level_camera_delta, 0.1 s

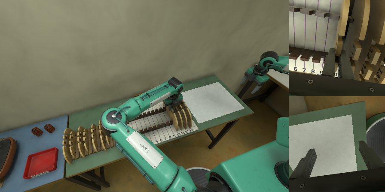R 642 666 619, 0 100 0, 30 0 -95, 82. L 135 727 511, 0 100 -1, 95 0 30, 8. Base. Camera 1646, -4 76 65, 100 5 0

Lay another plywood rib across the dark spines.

R500500500500500500500 L500501500500500500510 B500500500
